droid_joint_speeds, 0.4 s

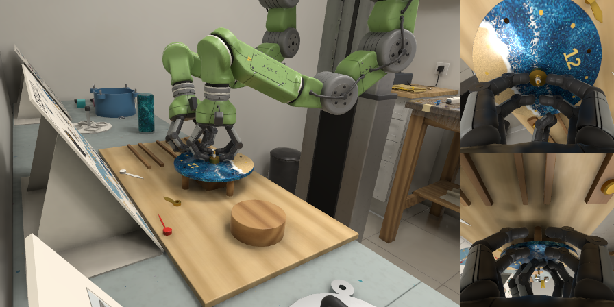R joints -11 -13 57 61 163 122 -25, 484 -16 56, 1 43 -90, -100 2 0, 23, tips 18 -20 131, 18 19 130, -18 19 130, -18 -20 130. L joints -19 -6 45 73 60 -148 -131, 475 65 64, 1 0 -100, 87 -49 1, 21, tips 18 19 131, 18 -18 131, -18 -10 128, -18 10 128. Torso joints 717. Base. Camera 851 661 340, -54 -76 -35, -83 56 6

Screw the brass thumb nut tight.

[0.00, 0.00, 0.00, 0.00, 0.00, 0.00, 0.00, 0.82, 0.000, 0.000, 0.000, 0.000, 0.000, 0.000, 0.000, 0.000, 0.000, 0.000, 0.000, 0.000, 0.01, 0.00, -0.07, 0.09, 0.06, -0.07, -0.46, 0.95, 0.000, 0.004, 0.002, 0.000, -0.005, 0.004, 0.000, -0.006, 0.003, 0.000, 0.005, 0.004, 0.000, 0.000, 0.000, 0.000]
